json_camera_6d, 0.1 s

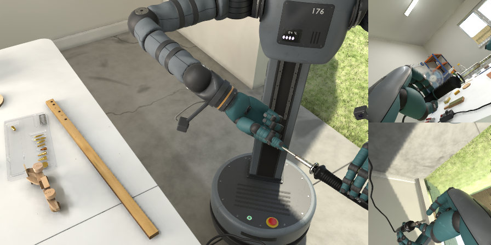R 198 46 786, 65 50 -57, 49 30 82, 9, tips 15 30 124, 15 64 126, 7 43 74, -10 40 66, -21 39 59. L 304 122 690, -58 81 -5, 46 37 81, 15, tips 14 -31 124, 21 -61 125, 4 -61 125, -13 -60 121, -28 -57 109. Camera 771, 0 -74 -67
{"right": {"position": [0.198, 0.046, 0.786], "rotation": [-0.581, 0.812, 0.051, 0.488, 0.297, 0.820], "gripper": 0.009, "thumb": [0.015, 0.030, 0.124], "index": [0.015, 0.064, 0.126], "middle": [0.007, 0.043, 0.074], "ring": [-0.010, 0.040, 0.066], "little": [-0.021, 0.039, 0.059]}, "left": {"position": [0.304, 0.122, 0.690], "rotation": [-0.675, -0.447, 0.587, 0.458, 0.370, 0.809], "gripper": 0.015, "thumb": [0.014, -0.031, 0.124], "index": [0.021, -0.061, 0.125], "middle": [0.004, -0.061, 0.125], "ring": [-0.013, -0.060, 0.121], "little": [-0.028, -0.057, 0.109]}}

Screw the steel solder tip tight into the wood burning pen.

{"right": {"position": [0.205, 0.052, 0.780], "rotation": [-0.575, 0.817, 0.049, 0.495, 0.300, 0.815], "gripper": 0.009, "thumb": [0.015, 0.029, 0.124], "index": [0.015, 0.065, 0.126], "middle": [0.007, 0.043, 0.074], "ring": [-0.010, 0.041, 0.065], "little": [-0.022, 0.040, 0.059]}, "left": {"position": [0.304, 0.122, 0.690], "rotation": [-0.676, -0.449, 0.585, 0.456, 0.369, 0.810], "gripper": 0.001, "thumb": [0.016, -0.051, 0.117], "index": [0.020, -0.050, 0.122], "middle": [0.004, -0.055, 0.123], "ring": [-0.012, -0.058, 0.121], "little": [-0.028, -0.057, 0.109]}}
